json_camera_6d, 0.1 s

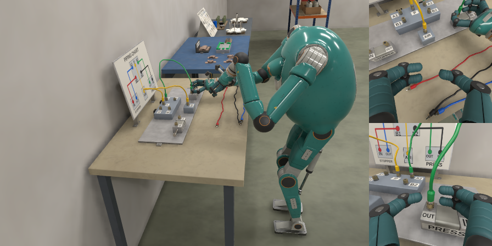R 36 -204 1788, -97 19 15, 2 -54 84, 29, tips 0 -24 129, 12 22 131, -12 23 130. L 160 -154 1533, -40 56 72, 65 -38 66, 29, tips 0 24 129, 12 -22 130, -12 -22 131. Base. Camera 1604, -8 -88 -48
{"right": {"position": [0.036, -0.204, 1.788], "rotation": [-0.239, -0.817, -0.524, 0.022, -0.544, 0.839], "gripper": 0.029, "thumb": [0.000, -0.024, 0.129], "index": [0.012, 0.022, 0.131], "middle": [-0.012, 0.023, 0.130]}, "left": {"position": [0.160, -0.154, 1.533], "rotation": [-0.642, -0.737, 0.210, 0.651, -0.380, 0.657], "gripper": 0.029, "thumb": [0.000, 0.024, 0.129], "index": [0.012, -0.022, 0.130], "middle": [-0.012, -0.022, 0.131]}, "base": [0.000, 0.000, 0.000]}

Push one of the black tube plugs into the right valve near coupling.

{"right": {"position": [0.037, -0.204, 1.789], "rotation": [-0.242, -0.817, -0.523, 0.023, -0.544, 0.839], "gripper": 0.029, "thumb": [0.000, -0.023, 0.129], "index": [0.012, 0.022, 0.130], "middle": [-0.012, 0.022, 0.130]}, "left": {"position": [0.191, -0.138, 1.516], "rotation": [-0.596, -0.680, 0.427, 0.771, -0.335, 0.542], "gripper": 0.029, "thumb": [0.000, 0.024, 0.129], "index": [0.012, -0.022, 0.131], "middle": [-0.012, -0.022, 0.131]}, "base": [0.000, 0.000, 0.000]}
